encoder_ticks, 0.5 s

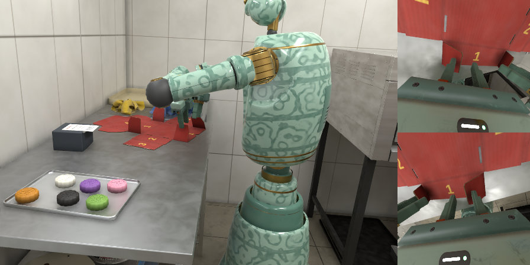R joints 79 38 -82 119 104 -93 107, 407 -76 70, 0 27 -96, 0 -96 -27, 36. L joints 79 35 -82 117 105 -94 108, 407 61 71, -1 -28 -96, 0 -96 28, 36. Torso joints 290. Base. Camera -152 1270 445, 36 -89 -30, -92 -39 5
2949,2480,1111,3405,3235,990,3267,36,2949,2447,1114,3384,3244,982,3281,36,290,0,0,2048

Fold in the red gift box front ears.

2857,2484,1132,3379,3145,1085,3183,36,2857,2453,1136,3364,3147,1075,3199,36,290,0,0,2048
